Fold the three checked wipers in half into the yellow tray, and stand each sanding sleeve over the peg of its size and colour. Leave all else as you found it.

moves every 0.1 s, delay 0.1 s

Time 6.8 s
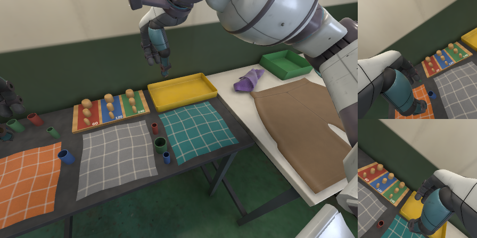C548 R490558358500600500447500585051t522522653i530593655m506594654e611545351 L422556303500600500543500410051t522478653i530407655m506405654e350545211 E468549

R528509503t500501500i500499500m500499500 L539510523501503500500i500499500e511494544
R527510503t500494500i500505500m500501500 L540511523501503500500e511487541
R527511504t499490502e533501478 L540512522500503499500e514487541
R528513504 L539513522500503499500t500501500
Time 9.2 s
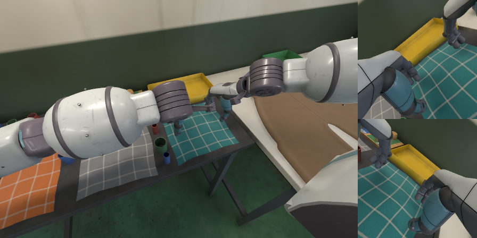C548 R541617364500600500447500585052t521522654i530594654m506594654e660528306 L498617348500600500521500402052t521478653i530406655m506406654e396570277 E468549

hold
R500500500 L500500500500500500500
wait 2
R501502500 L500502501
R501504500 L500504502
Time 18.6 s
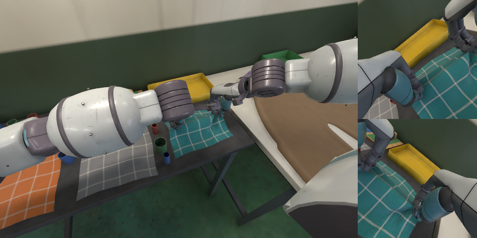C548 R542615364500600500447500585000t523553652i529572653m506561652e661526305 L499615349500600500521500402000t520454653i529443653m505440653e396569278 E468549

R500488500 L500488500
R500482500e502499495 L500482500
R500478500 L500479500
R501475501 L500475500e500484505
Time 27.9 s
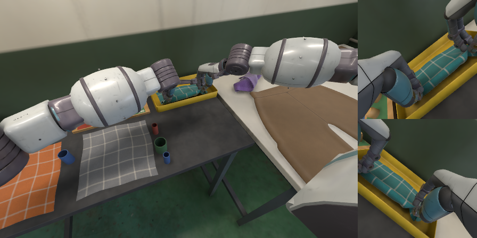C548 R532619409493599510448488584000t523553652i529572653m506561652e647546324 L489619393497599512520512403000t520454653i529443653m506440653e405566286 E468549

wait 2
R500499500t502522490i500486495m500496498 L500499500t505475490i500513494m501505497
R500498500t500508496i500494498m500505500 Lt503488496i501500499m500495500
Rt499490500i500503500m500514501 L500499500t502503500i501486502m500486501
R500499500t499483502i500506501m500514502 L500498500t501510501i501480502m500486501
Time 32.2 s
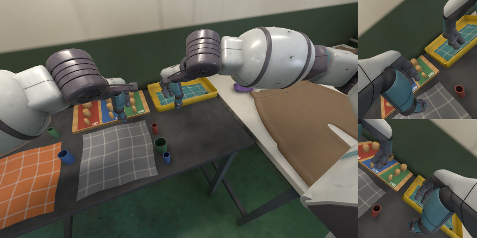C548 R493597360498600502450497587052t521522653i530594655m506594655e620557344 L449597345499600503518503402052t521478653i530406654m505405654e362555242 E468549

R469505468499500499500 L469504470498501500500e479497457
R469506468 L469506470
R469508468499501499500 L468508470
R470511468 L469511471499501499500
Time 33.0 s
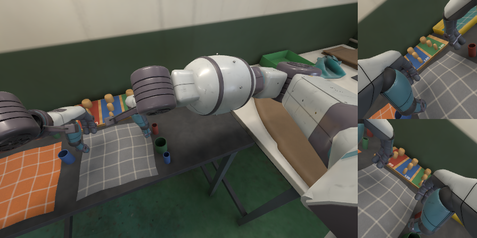C548 R468607334500600500452500588052t521522653i530594655m506594655e586575354 L424607321500600500516500401052t521478653i530406654m505405654e351556206 E468549

R496527495 L496527495
R498519498 L498520498
R499510499 L498510499
R499503499
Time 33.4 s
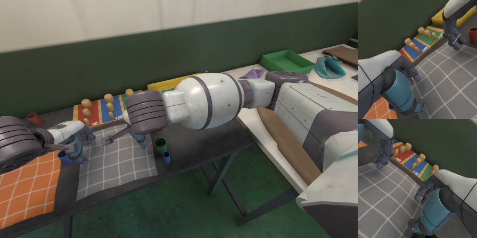C548 R466617332500600500452500587052t521522653i530594655m506594655e585579352 L422617319500600500516500401052t521478653i530406654m505405654e351560203 E468549

L500500500
hold
hold
hold
R500502500 L500501500
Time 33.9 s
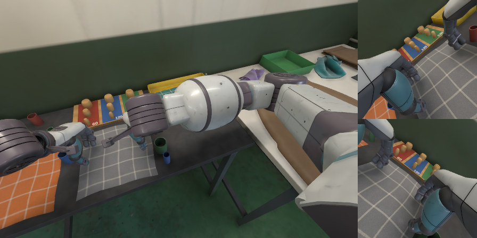C548 R466617332500600500452500587052t521522653i530594655m506594655e585579352 L422617319500600500516500401052t521478653i530406654m505405654e351560203 E468549

R500504500 L500504500
R500506500 L499506501
R500507500501500501500 L499507501501500500500
R500508500 L499508501
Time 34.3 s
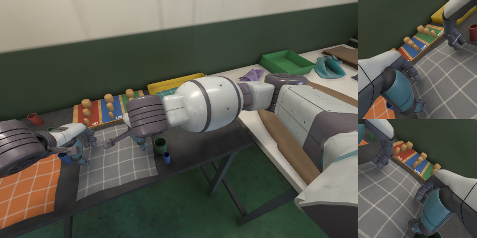C548 R466619332500600500451500587052t521522653i530594655m506594655e586581352 L422619319500600500516500401052t521478653i530406654m505405654e352561202 E468549

R500509500 L500509500501500500500
R500510500 L500509500
R500510500501500500500 L500509500
R500508500 L500508500
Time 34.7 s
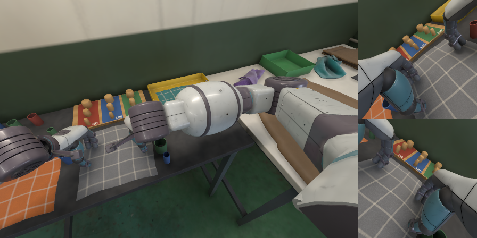C548 R466623332499600501452499587052t521522653i530594655m506594655e586583351 L422623319500600501516501401052t521478653i530406654m505405654e352563202 E468549

R500507500 L500507500
R500505500e502499500 L499505500501500500500
R500504500 L500503500
R500502500 L500502500
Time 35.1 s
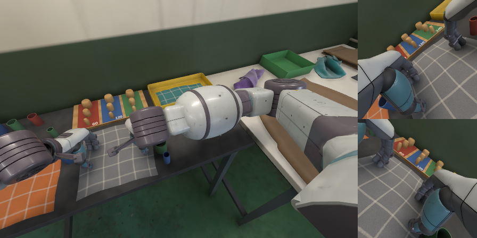C548 R466626332499600502452498587052t521522653i530594655m506594655e587583350 L422625320500600502516502401052t521478653i530406654m505405654e352565201 E468549

hold
Lt501501500
Rt500499501
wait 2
Rt500501500i500498500m500498500 Lt501498500i500501500m500502500
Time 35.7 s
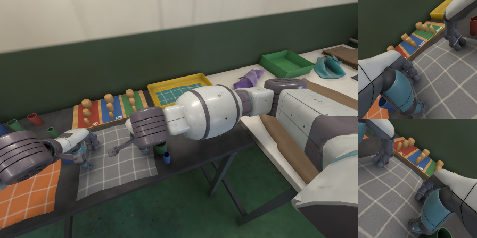C548 R466626332499600501452498587051t521522653i530594655m506594655e587583350 L422625320500600502516502401052t521478653i530406654m505405654e352565202 E468549

Rt500505500i500495500m500495500 Lt500495500i500505500m500505500
Rm500495500
Rt500505500i500495500m500495500 Li500505500m500505500
Rt500506500i500495500m500495500 Lt501495500i500504500m500505500
Ri500495500m500495500 Li500504500m500505500
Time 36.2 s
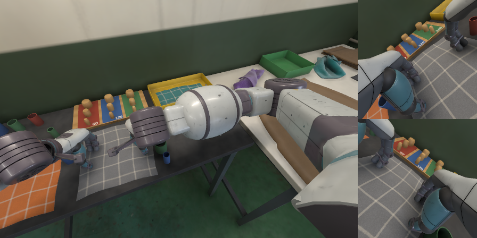C548 R466626332499600501451498587044t521524654i530588654m506588655e587583351 L422625320500600502516502401045t521477653i530411654m506411654e352565202 E468549

Rt500507499i500495500m500495500 Lt501494500i500504500m500505500
Rt500508499i500495500m500495500 Li500504500m500505500
Ri500495500m500495500 Lt500493500i500504500m500505500
Rt500506500i500495500m500495500 Lt500493499i500504500m500505500
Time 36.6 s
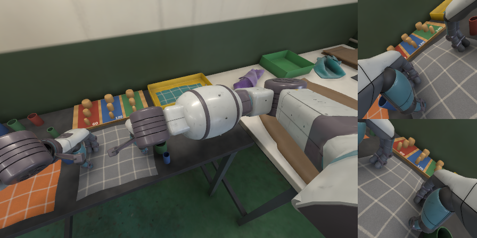C548 R466626332499600501451499587034t521528653i530582655m506582655e587583351 L422625320500600502516502401039t521476654i530416654m506417654e352565202 E468549

Rt500506500i500495500m500495500 Lt500492499i500504500m500505500
Rt500506500i500495500m500495500 Lt501492499i500504500m500505500
Rt500508499i500495500m500495500 Li500504500m500505500
Rt500509499i500495500m500495500 Lt501494500i500505500m500505500
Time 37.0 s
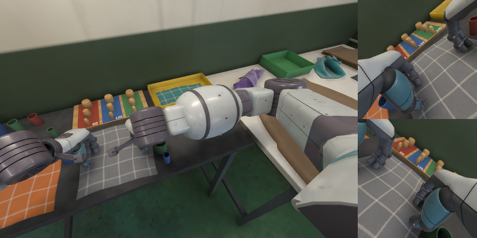C548 R466626332499600501451499587026t521530654i530576655m506576655e587583351 L422625320500600502516502401029t521471653i530421654m506423654e352565202 E468549

Rt501509499i500495500m500495500 Lt500494500i500505500m500505500
Ri500495500m500495500 Lt500493500i500505500m500505500
Rt500507500i500495500m500495500 Lt500492500i500505500m500505500
Rt500507500i500494500m500494500 L499503501t500491499i500505500m500505500
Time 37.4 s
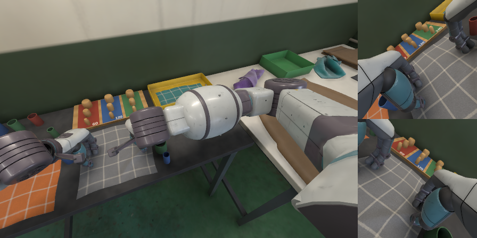C548 R466626332499600501451498587014t521536654i530570655m506570655e587583351 L422625320500600502516502401021t521470654i530427655m506430655e352565202 E468549

Rt500507500i500494500m500494500 Lt500490499i500505500m500505500
Rt500509499i500494500m500494500 Lt500489499i500505500m500505500
Rt500511499i500495499m500495500 Lt500490499i500505500m500505500
Rt500510499i500496499 Lt501489499i500506500m500505500
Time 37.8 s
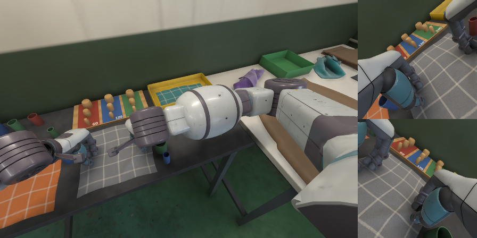C548 R466626332499600501451498587003t521540654i530563655m506563655e587583351 L422625320500600502516501401011t521465654i530433655m506436655e352565202 E468549

Rt500510499 Lt501490499i500506500
Rt500510499m500499499 Lt501490499
Rt500510499 Lt500490499
Rt501510498 Lt500490499
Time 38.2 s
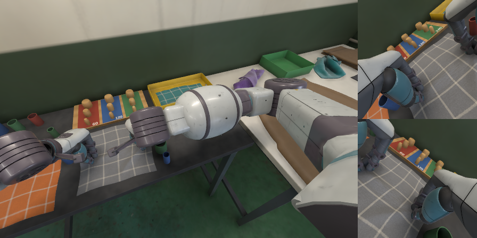C548 R466626332499600501451498587000t521545655i530561654m506560655e587583351 L422625320500600502516502401000t521459654i530439654m506439655e352565202 E468549

Rt502517494i499492497m500497498 Lt500489498
Rt503528489i499484493m501493496 Lt500488498
Rt504534485i498478490m501490495 Lt500488498
hold
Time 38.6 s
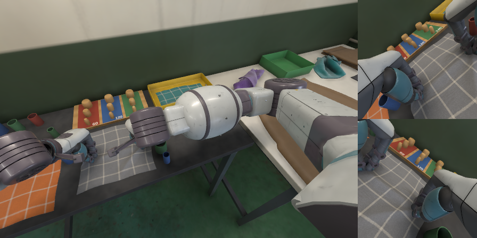C548 R466626332499600501451498587000t520551654i531561654m506558653e587583351 L422625319500600502516502401000t521455655i530439654m506439655e352565202 E468549

Lt501483495i499506498m501504498
Lt503473489i499514494m501508495
Lt504465484i498520491m501511494
hold
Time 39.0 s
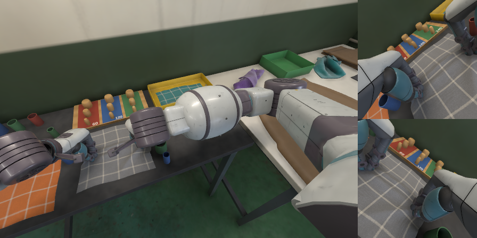C548 R466626332499600502451498587000t520551654i531560654m506557653e587583351 L422625320500600502516502401000t522449654i531438655m506442653e352565202 E468549

Lm501506497
Lt504470487
hold
hold
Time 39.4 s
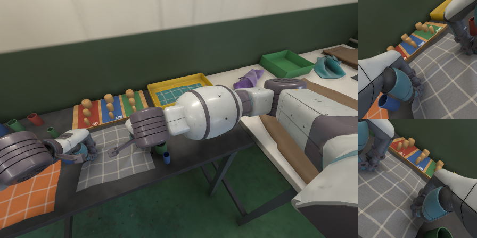C548 R466626332499600502451498587000t520551654i531560654m506557653e587583351 L422626320500600502516502401000t522447653i531437655m507445652e352565201 E468549

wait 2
R500500501 L499500500
R500498501 L499498500
R500495501 L499495501
R500493500 L500493500e499493503
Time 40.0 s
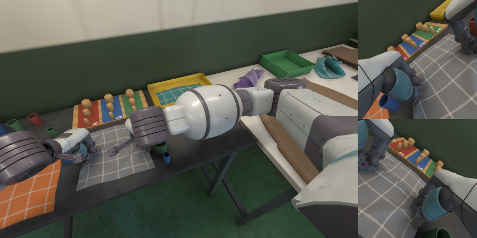C548 R466625332499600502452498587000t520551653i531560654m506557653e587583350 L422624319500600502516502401000t522447653i532437655m507445652e352564201 E468549

R500491500 L500492500
R500490500 L500491500
R500490500 L500490500
R500490500 L500490500
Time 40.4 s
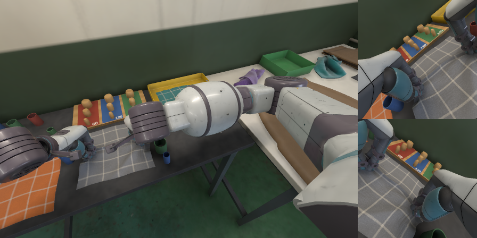C548 R466621332499600502452498587000t520551653i532560654m506557653e586581351 L422620319500600502516502401000t522447653i532437655m507445652e352561201 E468549

R500490500 L500491500
R500491500 L501491501
R500492500e498494503 L501492500499500500500
R499493500e498494503 L500493500
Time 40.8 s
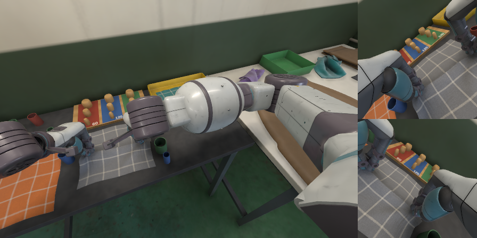C548 R466617332499600502452498587000t521551653i532560654m506557653e585579352 L422617319500600502516502401000t522447653i532437655m507446652e351560202 E468549

R499494500 L499495500
R500496500 L500496500
R500498500t501501500i498504501m499507502 L500498500
hold
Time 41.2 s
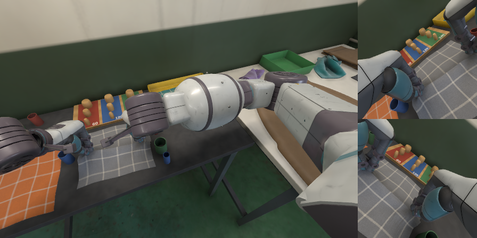C548 R466615332499600502452498587000t521551653i531561655m506558653e585579353 L422615319500600501516501401000t522447653i532437655m507446652e351559202 E468549

hold
Rt500501499i500501499
Rm500501500
Ri500499499
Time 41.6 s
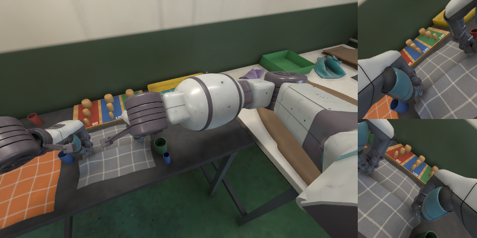C548 R466615332499600502452498587000t520550653i530565655m505564655e585579353 L422615319500600501516501401000t522447653i532437655m507446652e351559202 E468549

Rt502504499i500498499m500500499 Lt500501500i498499500m499490503
Rt502505499i499497499
hold
hold
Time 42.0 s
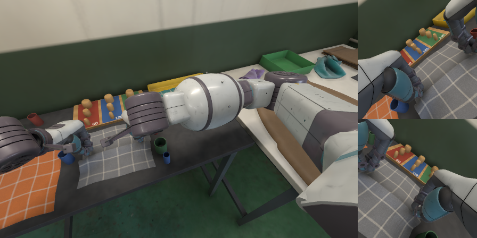C548 R466615332499600502452498587000t520552653i530565655m505564654e585579353 L422615319500600501516501401000t521450654i530435655m506437654e351559202 E468549

Ri500497499 Lt501493498i500504498m500501499
Rt501503499 Lt501494498m500501499
Rt501502499i501498499 Lt501496499i500502499
hold
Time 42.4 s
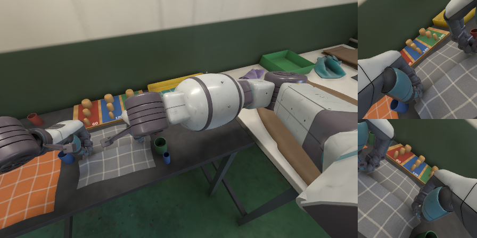C548 R466615332499600502452498587000t520551653i531565654m505564654e585579353 L422615319500600501516501401000t520449653i530435655m506436654e351559202 E468549

Rt501503499m501499500 Lt501498499i500501499
Ri500498500
hold
Lt501496499i500503499
hold
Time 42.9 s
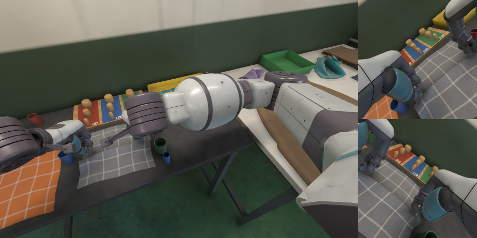C548 R466615332499600502452498587000t520551653i531565655m506564654e585579353 L422615319500600501516501401000t520449653i531435654m506436654e351559202 E468549

hold
hold
hold
hold
hold
hold
hold
hold
Lt501497499
hold
Li500502499
hold
hold
hold
hold
hold
hold
hold
hold
hold
hold
Ri499497499
hold
hold
Ri500498499
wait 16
Rt501503499
hold
Li500502500
Rt501501500i500499500m500501500 Lt501499499i500501500m500499500
R500500501t501491501i500510502m499509501 L500500501t501509500i500491501m500491501
R500500502499500500500t501479501i501519502m499523501 L500500502t501521501i501480501m500480502
R499501502t501474500i501531501m500527501 L499500502t501526501i500473501m500477501
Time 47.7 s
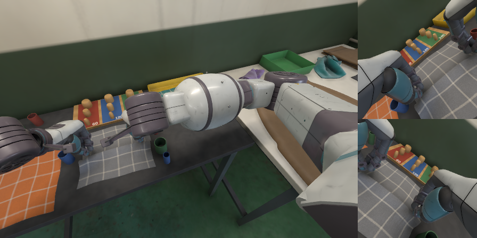C548 R466615332499600502452498587001t521547653i530569656m506569655e585578353 L422615320500600501516501401001t521452653i531431655m506432654e351559203 E468549

R499501502t500478499i500520499m500519499 L499501502t500522500i499479499m500484499
R499501502i499511498m500510499 L499501502m500487499
R499500502 L499501502499500500500i499496499
R499500502t500499500m500502500 Lt500501500i500499500
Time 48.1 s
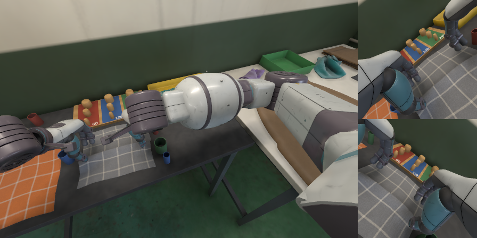C548 R465615333499600501452499587049t521523653i530593655m506592654e585579353 L421615321500600501516501401049t521477653i530407654m506409654e351559203 E468549

R499500502 L500500502
R499501502499500500500 L499500502
L499501502
R500501502
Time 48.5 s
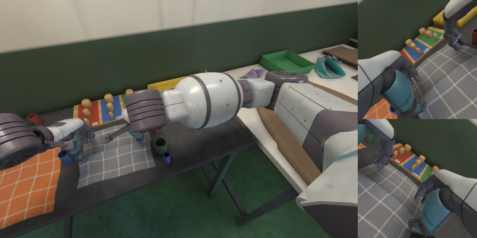C548 R465615334499600500452500587051t521522653i530594655m506593654e585579353 L421615321500600500516500401051t521478653i530406655m506406654e351559204 E468549

R499500502500500499500 L500501501499500500500
R499500502 L499500502
R499501502 L499500502
R500501502 L500501502
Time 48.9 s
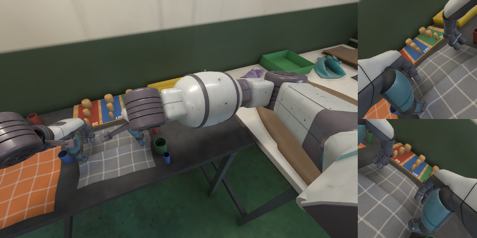C548 R465616335500600500452500587051t521522653i530594655m506593654e585578353 L421616322500600499516499401051t521477653i530406655m506406654e351559205 E468549

R500501502
L500500501
hold
hold
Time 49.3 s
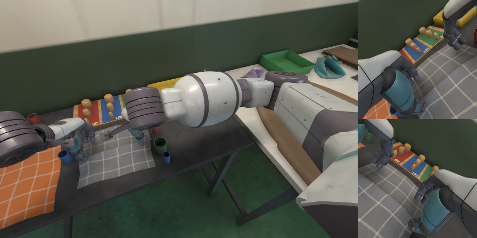C548 R465616336500600500452500587051t521522653i530594655m506593654e585578353 L421616322500600500516500401051t521477653i530406655m506406654e352560205 E468549

hold
R500501500 L500502500
R500503500 L500504500
R500506500 L500506500
R500507500 L500507500
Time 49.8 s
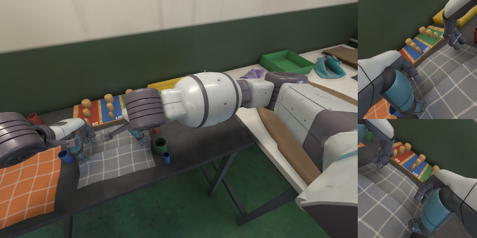C548 R465617336500600500452500587051t521522653i530594655m506593654e585579352 L421617322500600500516500401051t521477653i530406655m506406654e352560205 E468549

R500508500 L500508500
R500508500 L500509500
R500509499 L500509500
R500509499 L500509500
